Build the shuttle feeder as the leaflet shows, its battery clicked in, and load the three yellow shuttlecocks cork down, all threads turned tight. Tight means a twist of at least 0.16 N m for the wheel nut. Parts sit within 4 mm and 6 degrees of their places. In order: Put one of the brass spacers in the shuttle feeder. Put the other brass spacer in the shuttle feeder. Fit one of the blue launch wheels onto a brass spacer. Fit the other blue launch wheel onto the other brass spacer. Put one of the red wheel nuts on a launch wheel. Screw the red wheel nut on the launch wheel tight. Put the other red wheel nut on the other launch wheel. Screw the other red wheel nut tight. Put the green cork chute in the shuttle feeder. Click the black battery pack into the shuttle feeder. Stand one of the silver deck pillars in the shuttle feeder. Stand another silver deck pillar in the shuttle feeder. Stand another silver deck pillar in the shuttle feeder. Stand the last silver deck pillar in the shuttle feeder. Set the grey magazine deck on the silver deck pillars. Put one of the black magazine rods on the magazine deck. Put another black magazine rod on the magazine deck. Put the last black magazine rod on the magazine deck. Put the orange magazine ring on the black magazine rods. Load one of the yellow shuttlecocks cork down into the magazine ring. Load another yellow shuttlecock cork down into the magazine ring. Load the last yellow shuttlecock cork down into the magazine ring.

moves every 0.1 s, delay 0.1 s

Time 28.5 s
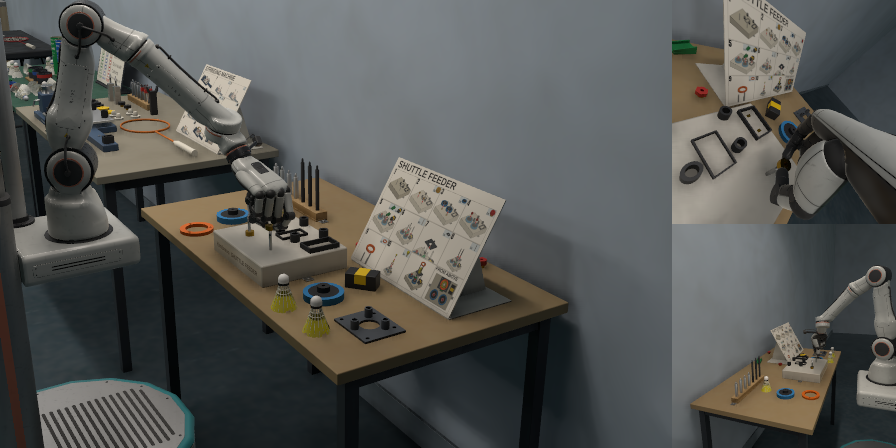C520 R460690754499600494580497440007t524546655i525585656m509564590r485560580l469559573e352560761

R499501500
hold
hold
hold
R500503500
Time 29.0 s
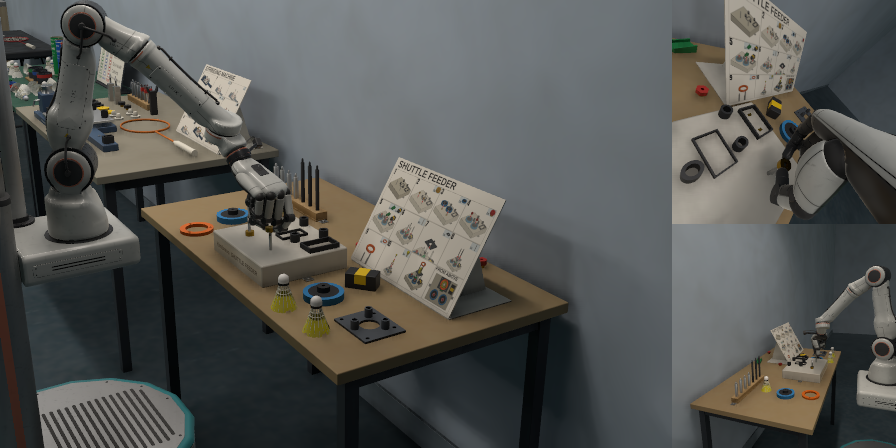C520 R460690754499600494580497440007t524546655i525585656m509564590r485560580l469559573e353560762

R500506500
R499511500
R499515500
R499519500
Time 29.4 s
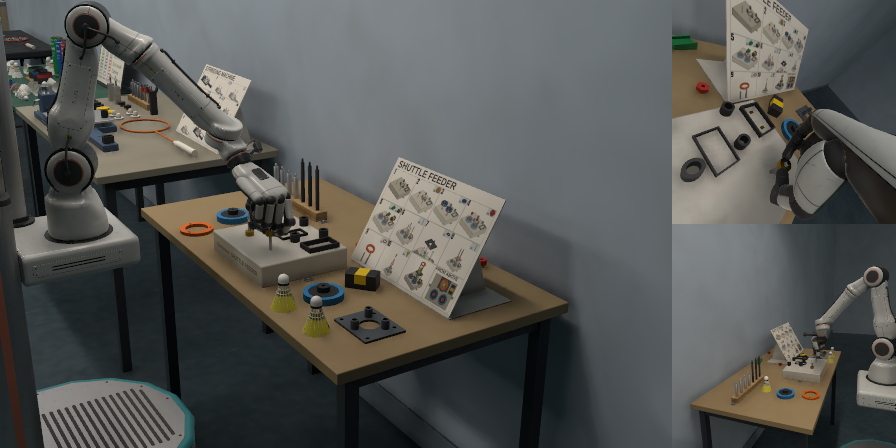C520 R460695754499600494580497440007t524546655i525585656m509564590r485560580l469559573e356561762

R499520499
R500516499
R500512500
R500508501
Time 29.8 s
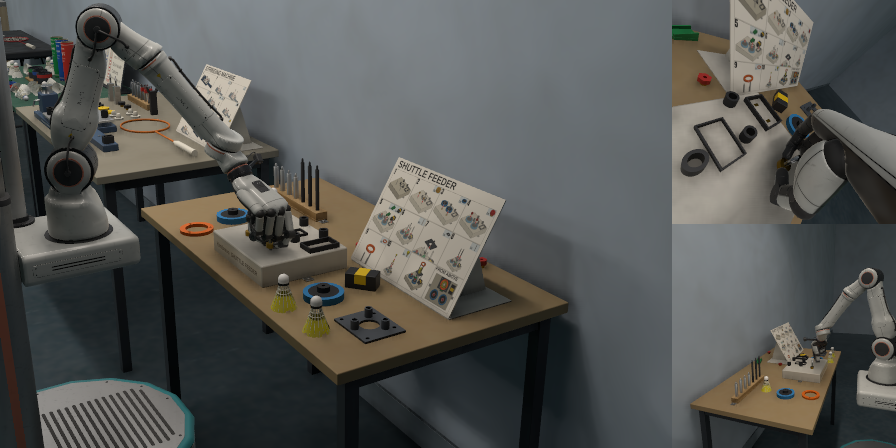C520 R460702754499600495580497440007t524546655i525585656m509564589r485560580l469559573e362563763

R500504501t501503499r500501499
Rt501502499m500500501r500501501l501500501
Rt501503499m500499502l501499501
hold
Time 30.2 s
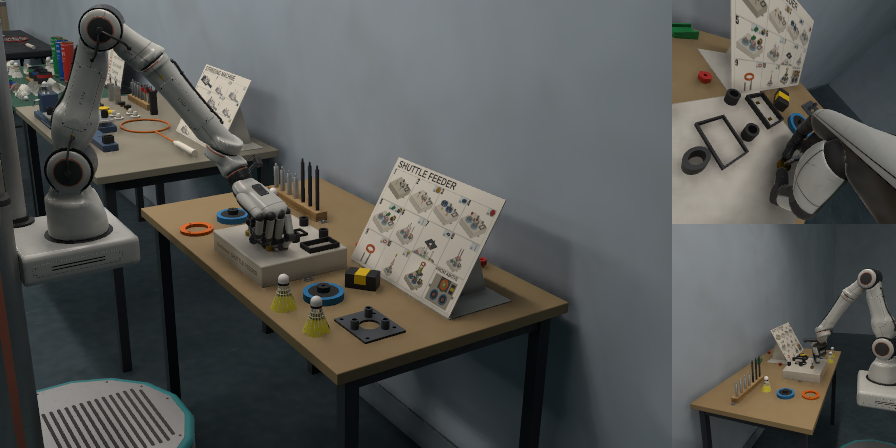C520 R460703754500600495580497440007t525545655i525585656m509563590r486561581l469559573e362563763

Rt501504499i501495498m500500501r500500499
Rt501503499i501497498m500501499l500500499
R500500500t500501500i500499500r500500499l500501500
Rt500499500i500501500m500499500r500500501
Rt500498500i500501500m500499501r500500501l500500501
Rt500498500i500502500
Rt500497500i499503500
Rt500494501i499507500m500500502r500499502l501499501
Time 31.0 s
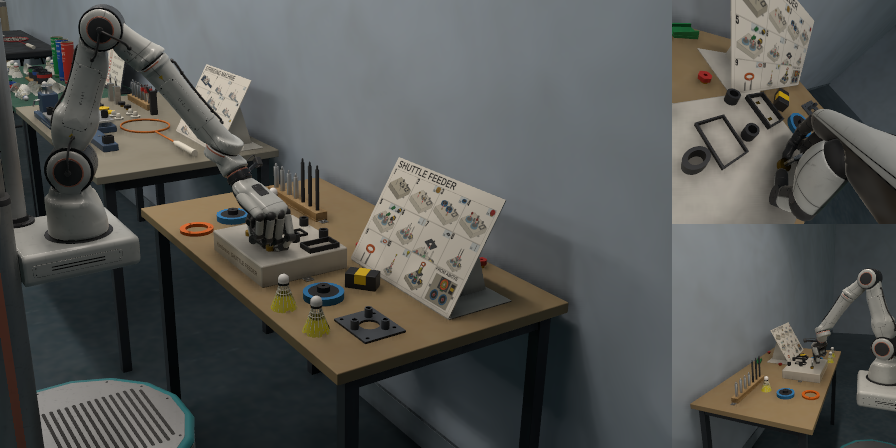C520 R460703754500600495580497440010t525543654i525586656m509563590r486560581l468559574e362563763

Rt499492501i498509500m500501506r500500504l500499502
R500499501t499493501i499507500m500499508r500499506l501497505
R500493501i499502500m500496511r500499504l501497505
R500486500t500497500m500498512r500500503l502498505
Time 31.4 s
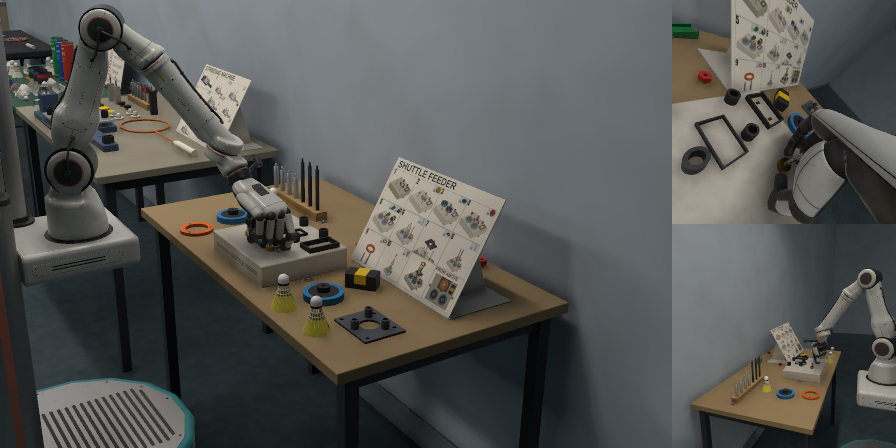C520 R460703754500600495580497440022t524536655i524595656m509562597r486559586l469556578e362563763

R500476500t500502499i500499500m500500511r500500503l501499504
R500468500500500500500t500504499m500503509
R500470500m500502503r500500503l500500503
R499479499m500501497r500500503
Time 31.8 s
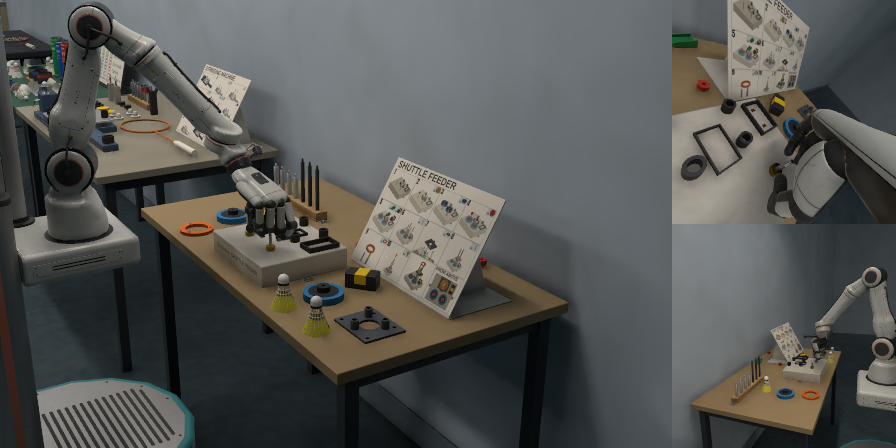C520 R460692754500600494580496440019t524537654i524595656m509561611r486559590l470555582e353560762

R499490500r500499502
Rm500499497r500499501l500501501
Rm500500498r500499501
Rr500499501
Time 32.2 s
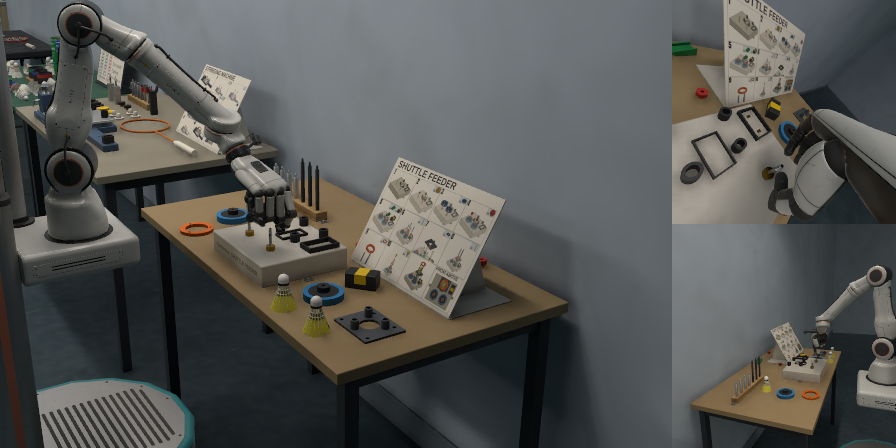C520 R460688754500600494580497440018t524539654i524595656m509562607r486558593l469555584e351560761

hold
Rt501497505i500504506m500500504
Rt501484516i497520518m499500523
Rt501467522i503539521m498526556
Rt501453515i507543513m499569564
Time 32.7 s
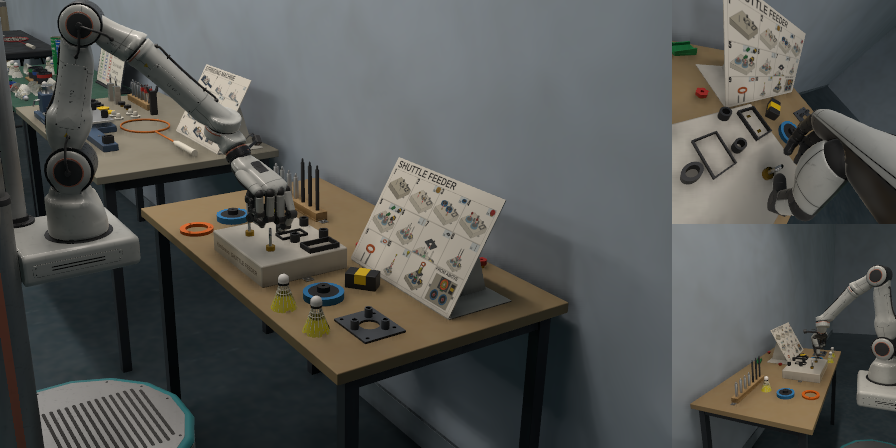C520 R460688754500600494580497440035t525529666i522609671m508561622r486557593l469556585e351560761

Rt498462504i509530502m498582544
Rt497480498i507509499m502560514
Rt497493498i504504499m502526500
hold
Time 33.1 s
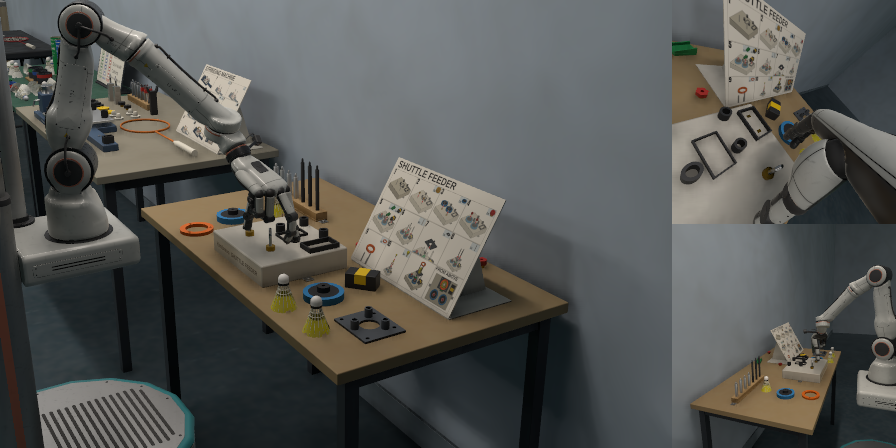C520 R460688754500600494580497440136t523485675i532641679m508645678r486557593l469556585e351560761

Rm501502500
hold
hold
hold
R499494502t500510502i500495501m500495500
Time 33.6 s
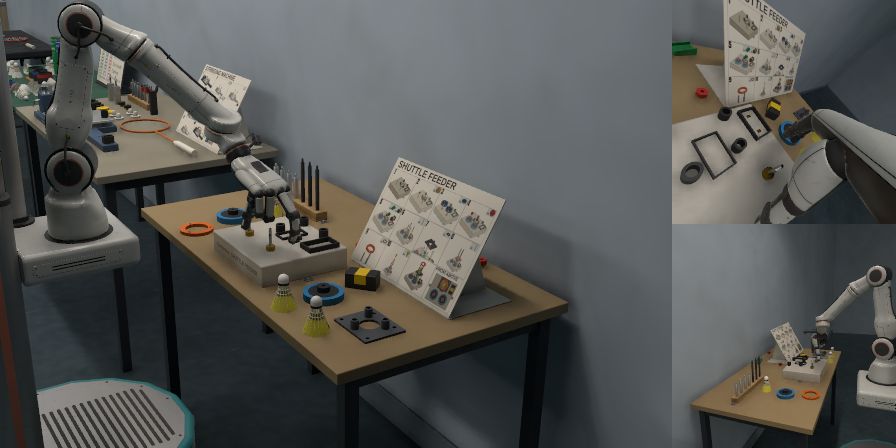C520 R460688754500600494580497440136t522484675i533648677m509649678r486557593l469556585e351560761

R498487506500501500500i500490501m500490500
R494480516500502500500t500509501i500489500m500488500
R490477526500502500500t500504500m500495500
R487478538501503500500t500503500i501500499m500495500
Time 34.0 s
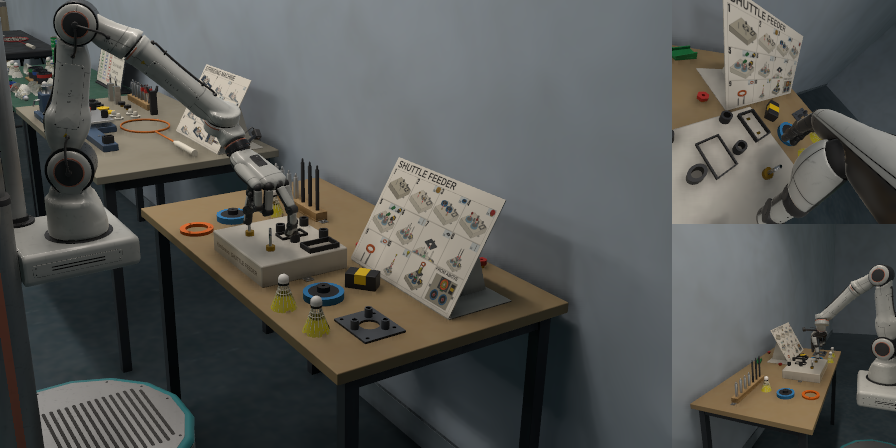C520 R459684758500600495579497439123t522494677i533637679m509640678r486557593l469556585e347559761

R484482545501503501500t500501500i501500500m500498500
R482488550501503501500t500504501i500497501m500496500r500500498l501500498
R482492551501503501500t499500500i500499500m500499500r500500501l501500500
R482495552502503501500t500503500i500499500m500498500r500500499l501500499
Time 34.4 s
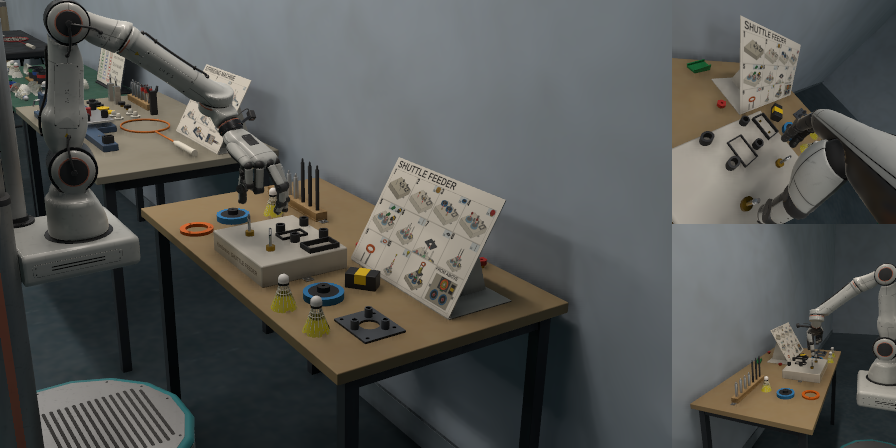C520 R452675776501600495576496435117t522497677i534635678m509635678r486557593l470556584e342559762

R482498552502503502500t500506500i500498500m500497500r500500496l500500496
R481502551502503502500t500499500i500500499m500501500r500500501l500500501
R481505552502503501500t500498500i500501500m500501500
R482508552502503501500t500497499l500500503
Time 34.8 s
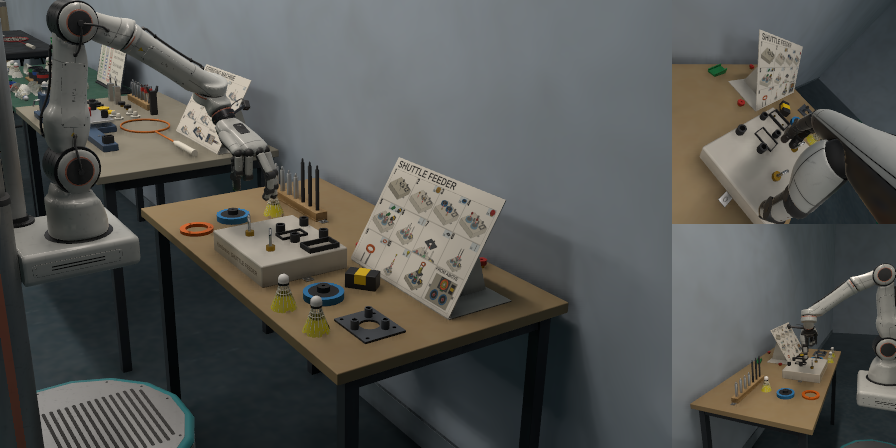C520 R443674801501600496572496431113t521500677i534633678m509634678r486557592l470556583e346560768

R482512551502503502500
R483515549502503502500
R483517549502503501500
R483520548502503501500
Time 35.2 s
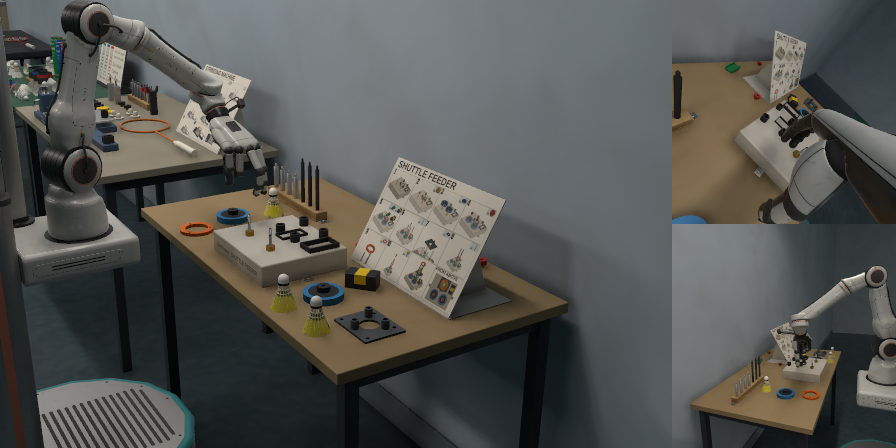C520 R436679821501600496569497428115t522498676i534635678m509634678r486557594l470556585e351562776

R483522547502503501500
R484525545502503501500
R484527544503503501500
R486530537502503500500
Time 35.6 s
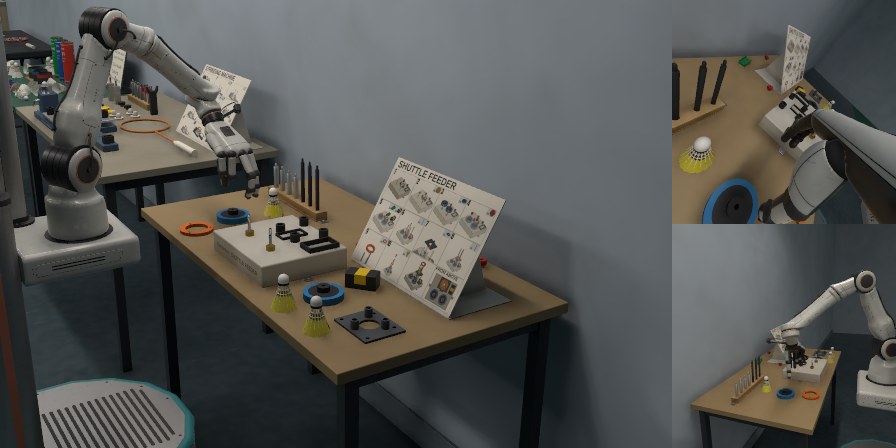C520 R428690844500600498565498424115t522498676i534635678m509634678r486557594l470556585e358570796

R490529529502502500500
R493524519502501501500
R496516509
R499508502
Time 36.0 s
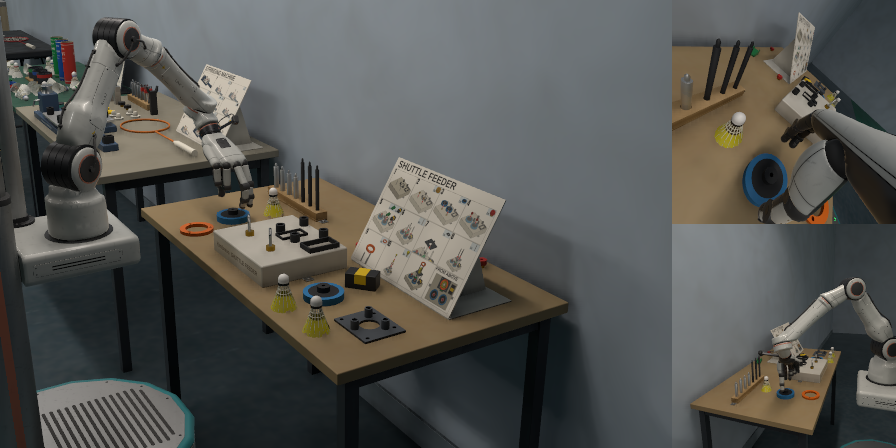C520 R424701855500600498562499422115t522498676i534635678m509634678r486557594l470556585e361576805

hold
R500499499501500500500
hold
hold
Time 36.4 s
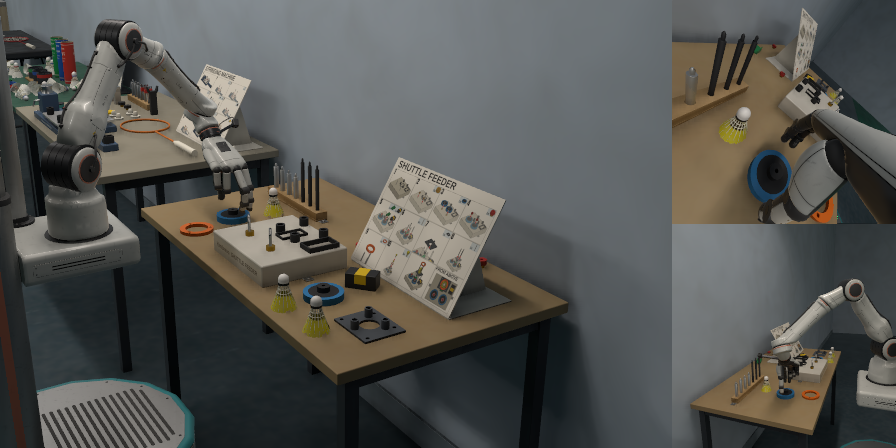C520 R424702856500600500562500422115t522498676i534635678m509634678r486557594l470556585e361576805

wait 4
R499499498
hold
R500499498
hold
hold
R499501498
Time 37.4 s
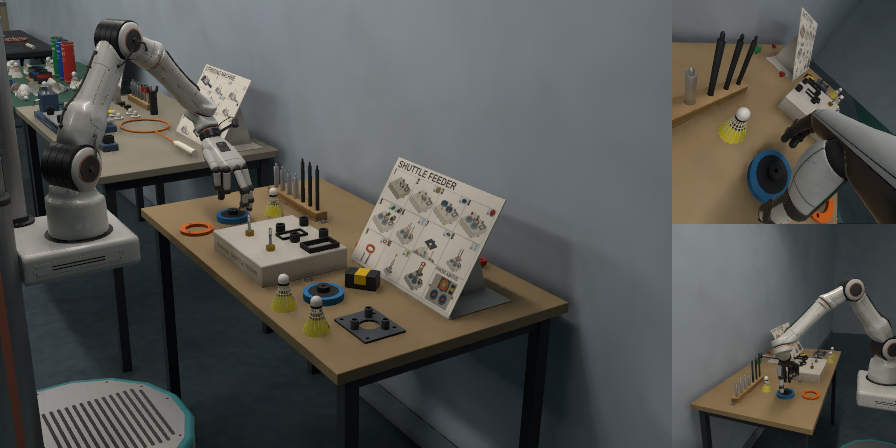C520 R424702855500600500562500422115t522498676i534635678m509634678r486557594l470556585e361576805

R499505498
R499511498
R499515498
R499516498
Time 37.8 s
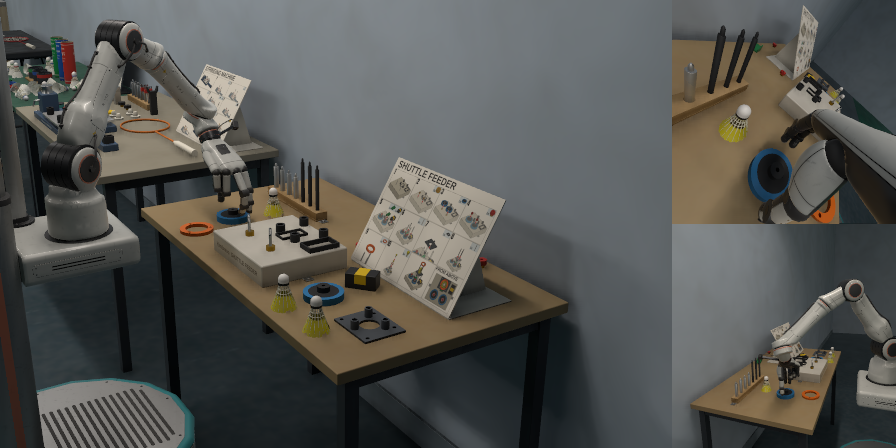C520 R424706855500600499562500422115t522498676i534635678m509634678r486557594l470556585e362577807

R500515499t500504500i500498500m500497500
R500510499t500510500i500493500m500492500
R500505499t500513500i500489500m500488500
Rt500513500i500489500m500488500
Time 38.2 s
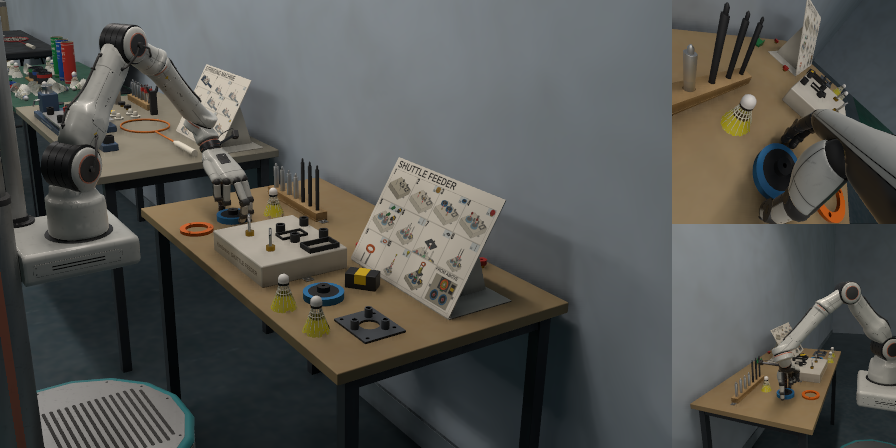C520 R424712855500600499562500422103t522505676i534630678m509629678r486557594l470556585e363579809

Rt499500500i500489500m500495500
Rt500504501i500501500m500499500
Rt500512500i499499500m500496499r500500497l501500497
Rt501521500i499497500m500493499r500500496
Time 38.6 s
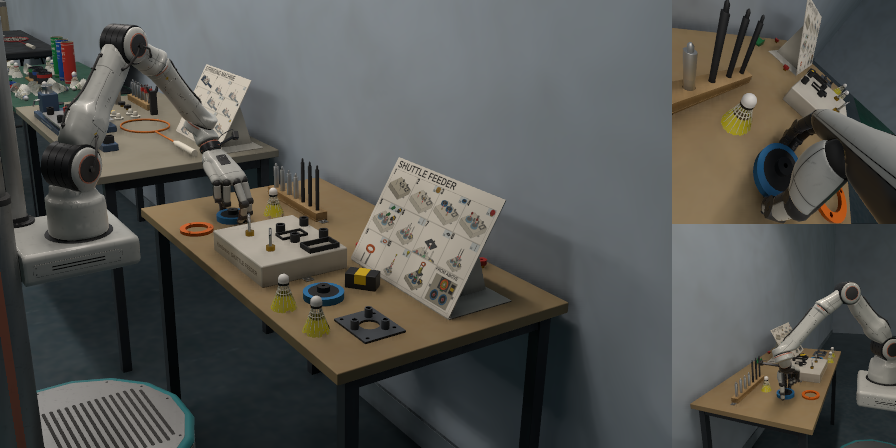C520 R424712855500600500562500422094t522508677i534624678m509624678r486557593l470556584e363579809

Rt501521499i499493500m500491499r500500496l501501496
Rt501520499i500491500m500488499r500500496l501501496
Rr500500496
Rr499500496l500501497
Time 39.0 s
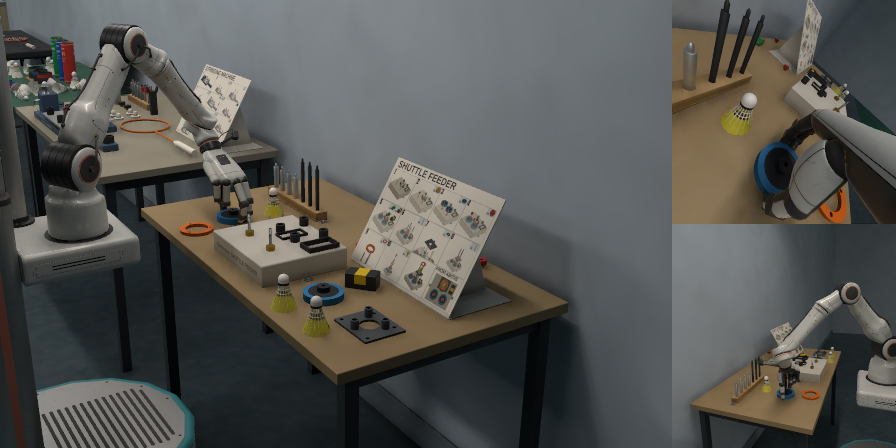C520 R424712855500600500562500422092t522511677i534624678m509624678r486557588l470557579e363579809

R500496499i499491500r499501496l500501497
R500492498
R501484494r500501496l500501497
R502477489
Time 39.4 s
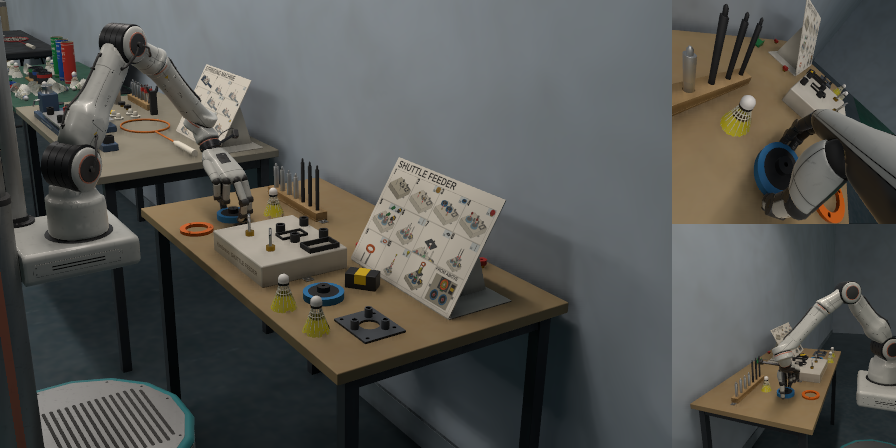C520 R424709854500600499562500422092t522511677i534624678m509624678r486558584l469558576e362578807

R505472480r500501497l500501497
R507471471
R510470462r500502498
R511472457
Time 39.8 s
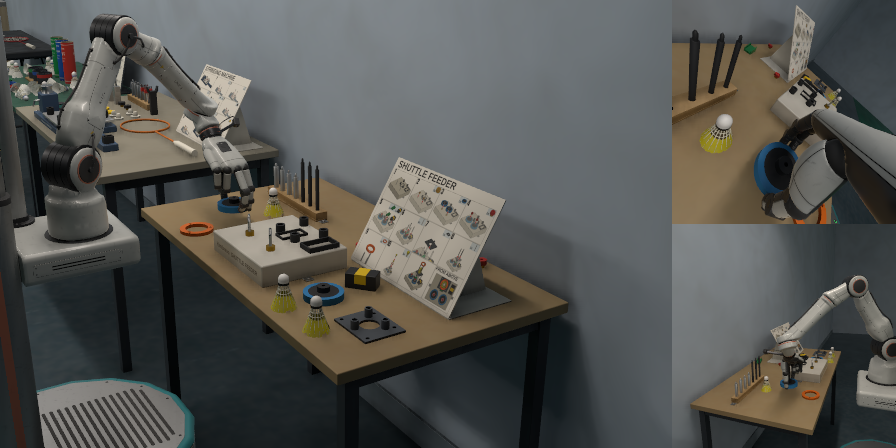C520 R427697843500600500562500422092t522511677i534624678m509624678r486559580l469559573e359570795

R512474454
R512477454r499502499
R512477452
R512478453
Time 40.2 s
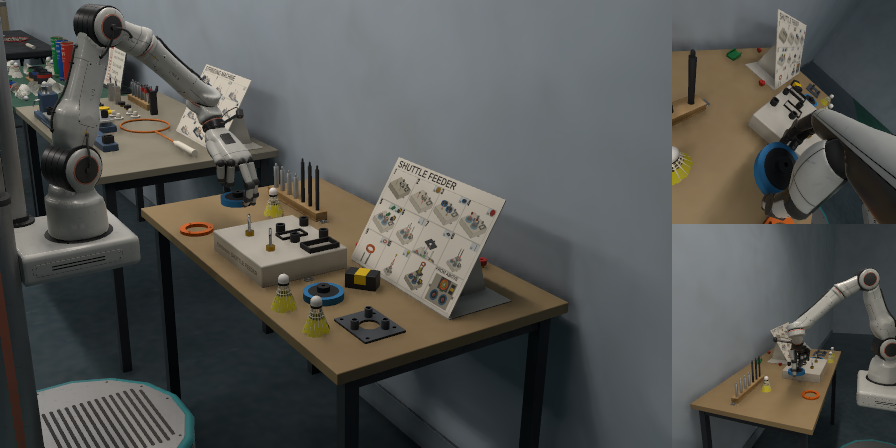C520 R432688825499600501563501422092t522511677i534624678m509624678r486561580l469559573e355564783

R512479453
R512479452
R513480451
R512482452
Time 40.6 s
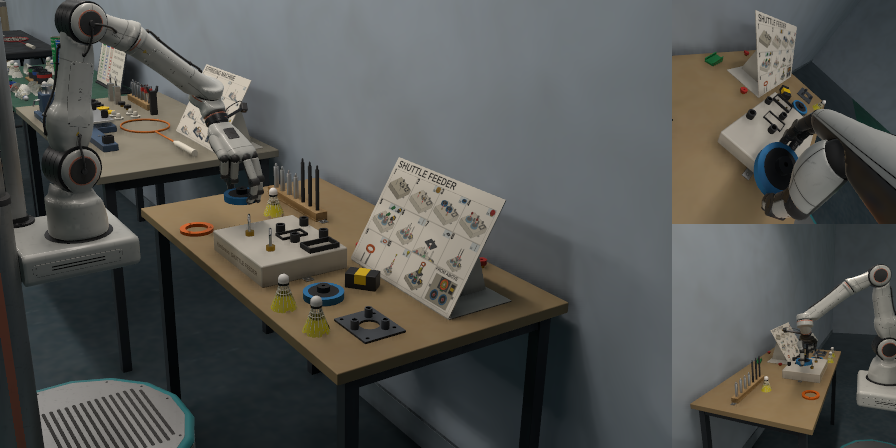C520 R438678802499600501563501422092t522511677i534624678m509624678r485561579l469559573e346560767

R512488454
R511494458
R509504466
R506511478
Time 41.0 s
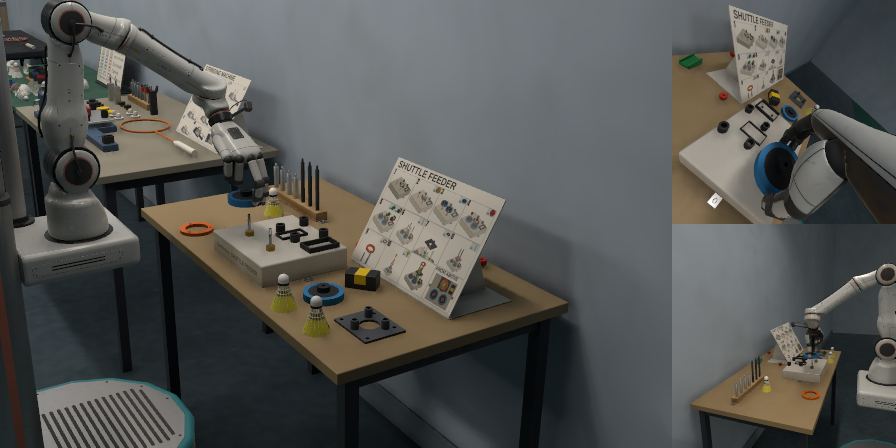C520 R442675786499600501562501422092t522511677i534624678m509624678r485561579l469559573e341559762

R503513489
R501509496
R500504499
hold
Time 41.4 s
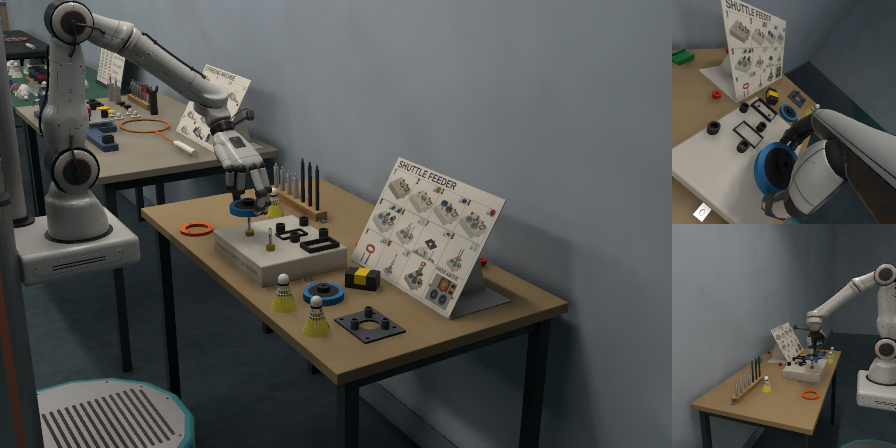C520 R443680781500600500562500422092t522511677i534624678m509624678r485561579l469559573e343559763

hold
hold
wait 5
R500500500
hold
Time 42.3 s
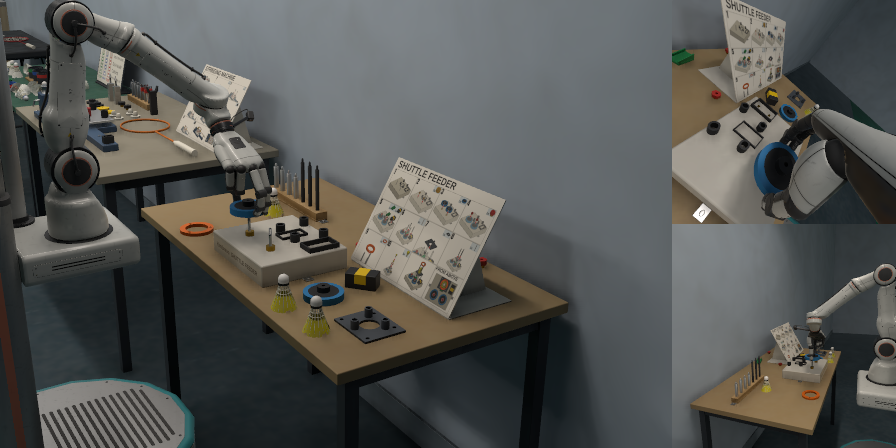C520 R444680782500600500562500422092t522511677i534624678m509624678r485561579l469559573e343559763

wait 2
R500500500
R500501501
R500502501
R500502501
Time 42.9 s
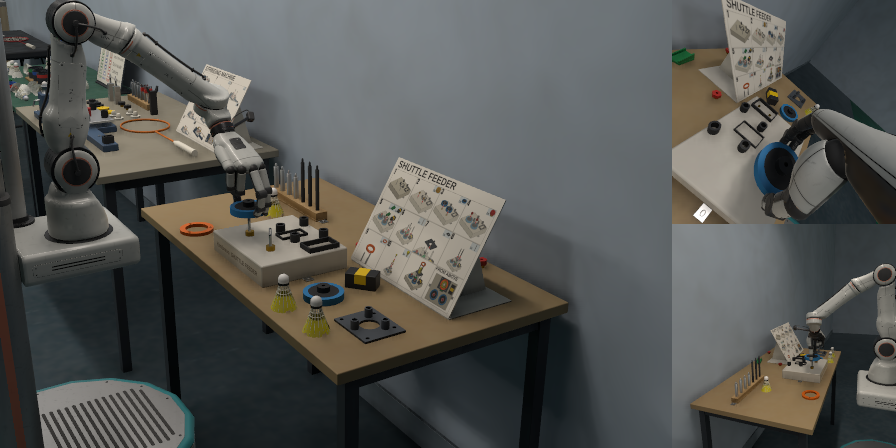C520 R444681782500600500562500422092t522511677i534624678m509624678r485561579l469559573e344559763

R500503501
R500504500
R500505499
R499506499
